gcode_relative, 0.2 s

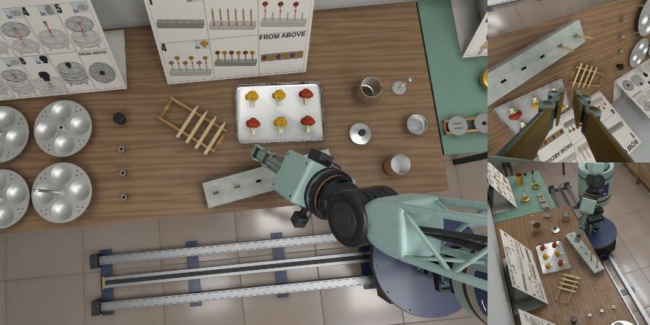R 731 -432 1015, 36 -44 -82, 78 -34 53, 19. Base. Camera 788 -314 1807, -1 -13 -99, -99 10 0

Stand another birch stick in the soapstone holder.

G91 G1 X18.9 Y-20.4 Z-9.5 A6.4 B-2.1 C-2.0 S19.2
